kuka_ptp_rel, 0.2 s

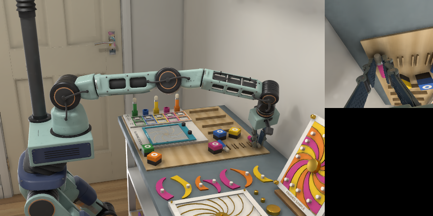R joints 14 79 -24 24 51 82 61, 746 -106 37, 15 42 -89, -99 0 -17, 17. Torso joints 304. Base. Camera -2 -1375 747, 25 90 -37, 96 -27 0

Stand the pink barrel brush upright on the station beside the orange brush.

PTP_REL {A1 -2.09, A2 -5.34, A3 -0.29, A4 7.22, A5 -0.75, A6 -1.62, A7 -1.58}
GRIP(13.5)
